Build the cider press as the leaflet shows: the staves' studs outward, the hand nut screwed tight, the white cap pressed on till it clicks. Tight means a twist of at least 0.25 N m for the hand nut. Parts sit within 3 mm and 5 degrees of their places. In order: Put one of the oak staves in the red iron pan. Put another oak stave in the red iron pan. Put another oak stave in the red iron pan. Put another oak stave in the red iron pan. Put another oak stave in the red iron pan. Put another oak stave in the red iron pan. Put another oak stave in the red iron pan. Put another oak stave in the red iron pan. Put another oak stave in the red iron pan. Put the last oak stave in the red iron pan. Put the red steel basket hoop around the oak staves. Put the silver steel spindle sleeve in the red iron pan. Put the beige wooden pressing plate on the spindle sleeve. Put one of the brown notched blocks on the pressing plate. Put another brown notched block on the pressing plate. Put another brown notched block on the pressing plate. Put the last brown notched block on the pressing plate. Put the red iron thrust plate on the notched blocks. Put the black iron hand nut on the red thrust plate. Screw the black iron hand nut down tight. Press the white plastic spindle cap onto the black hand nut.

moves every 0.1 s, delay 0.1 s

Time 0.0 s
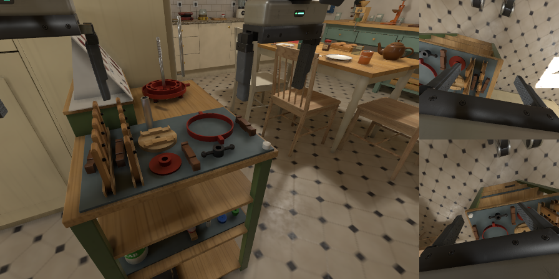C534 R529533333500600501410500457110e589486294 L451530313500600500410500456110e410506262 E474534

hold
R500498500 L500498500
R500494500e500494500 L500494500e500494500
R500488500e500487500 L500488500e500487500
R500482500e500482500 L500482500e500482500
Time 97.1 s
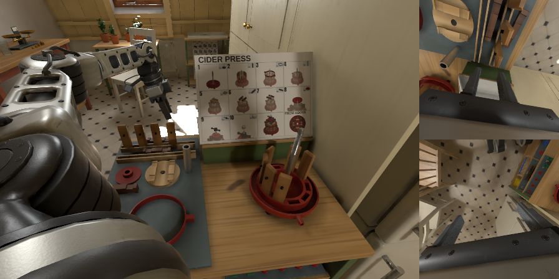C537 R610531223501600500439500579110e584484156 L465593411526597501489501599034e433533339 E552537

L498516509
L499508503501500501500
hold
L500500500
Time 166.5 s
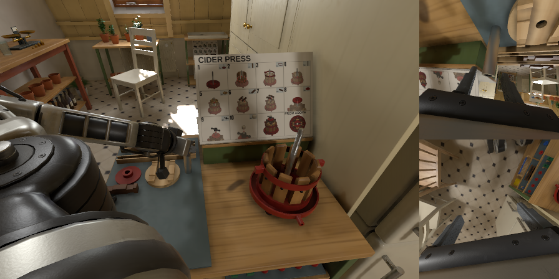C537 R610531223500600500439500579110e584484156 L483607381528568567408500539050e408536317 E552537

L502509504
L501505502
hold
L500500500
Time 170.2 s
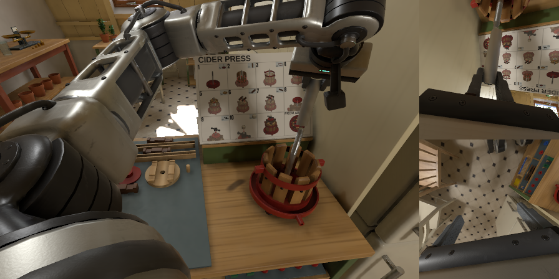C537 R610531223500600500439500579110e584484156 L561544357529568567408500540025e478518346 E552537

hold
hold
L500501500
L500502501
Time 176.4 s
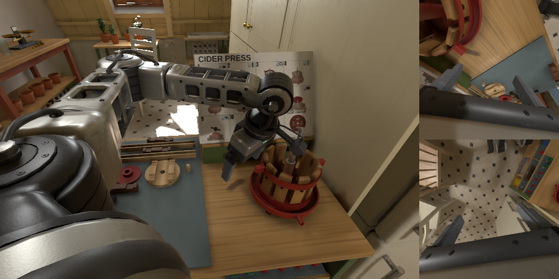C537 R610530223500600500439500579110e584484156 L520591342484598515431500428104e458536348 E552537

L467508508496466492500
L468508509497466492500
L469508510498467492500
L468508512499467492500
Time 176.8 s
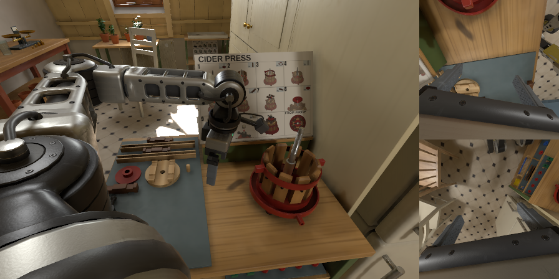C537 R610530223500600500439500579110e584484156 L505595346493600501477499403104e437536341 E552537

L468508513501466492500
L469508514502466492500
L470508516503467491500
L470508518505467491500
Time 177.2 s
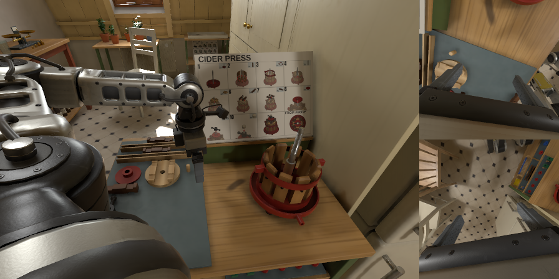C537 R610530223500600500439500579110e584484156 L491598351506600501529499404104e420533330 E552537

L471509518506467492500
L472510519507468492500
L472511521510468492500
L472511521512468492500
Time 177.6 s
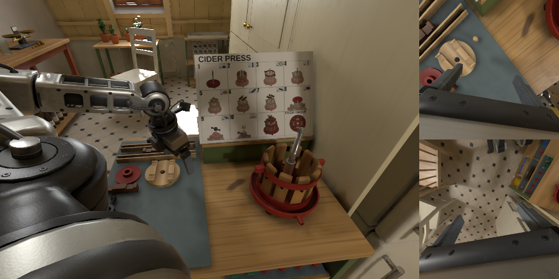C537 R610530223500600500439500579110e584484156 L478603360515598515572500431104e409529318 E552537

L473513521513468493500e489500484
L474515521514469495500e494508491
L478519520516469497500
L481522518516470498500
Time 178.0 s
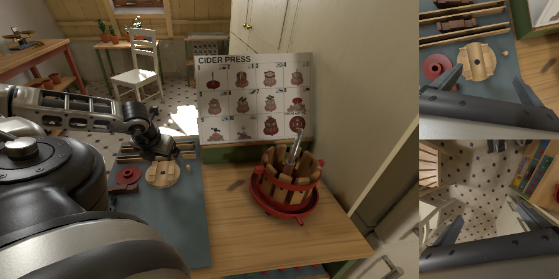C537 R610531223501600500439500579110e584484156 L466609369511591541596500473104e405530311 E552537

L489522513513479499500
L495521506508488500500
L498513502504494500500
hold
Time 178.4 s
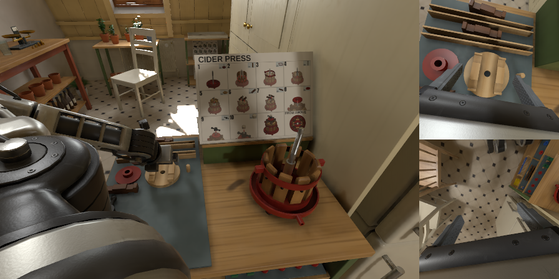C537 R610531223500600500439500579110e584484156 L461619375497581558600500505104e408534317 E552537

hold
hold
L502510501499500500500
L503520501
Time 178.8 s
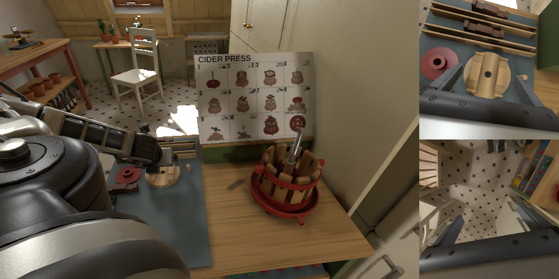C537 R610531223500600500439500579110e584484156 L460620375496581559600500508104e409534318 E552537

L502520501
L501514500
L500508499
hold
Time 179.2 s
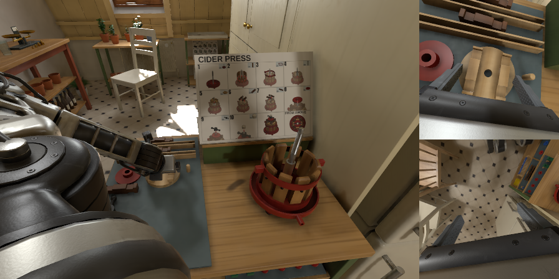C537 R610531223500600500439500579110e584484156 L461628375496581559600500507104e413535323 E552537

hold
L500500500499500500460
L500500500499500500460
L500499500500500500460
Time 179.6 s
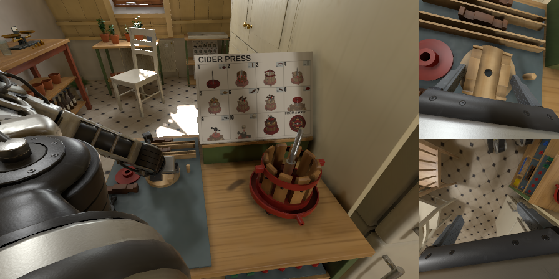C537 R610531223500600500439500579110e584484156 L461628375496581558600500508083e413535324 E552537

L500499500500500500490
L500498501500501500490
L501487500500502500490
L504474499500504500500
